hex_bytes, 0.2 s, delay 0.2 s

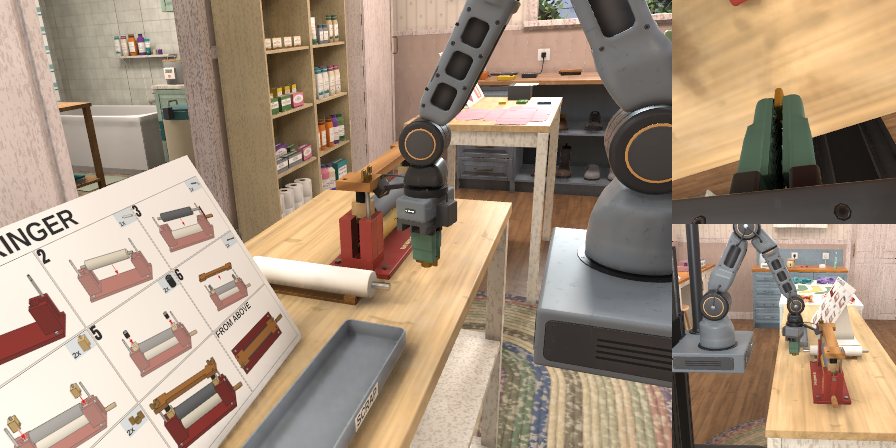R 129 361 842, 1 100 0, 62 0 78, 4. Base. Camera 420, -2 34 94, 100 6 0

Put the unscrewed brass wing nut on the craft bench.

8037FF862800800800FEA800800800
